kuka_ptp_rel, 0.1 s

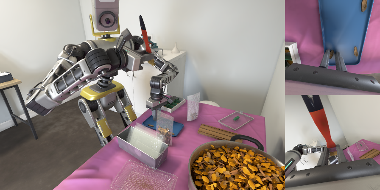R joints 53 51 -29 102 136 -62 -35, 443 -119 397, 5 100 -7, 97 -7 -25, 25. L joints 52 19 -74 101 56 -98 67, 372 30 16, 0 0 -100, -14 -99 0, 20. Torso joints 352. Base. Camera 845 -591 520, -62 66 -42, 74 67 -4

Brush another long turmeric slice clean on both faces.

R: GRIP(15.1)
L: PTP_REL {A1 -0.03, A2 0.01, A3 -0.03, A4 0.01, A5 -0.05, A6 0.02, A7 0.03}
L: GRIP(8.6)
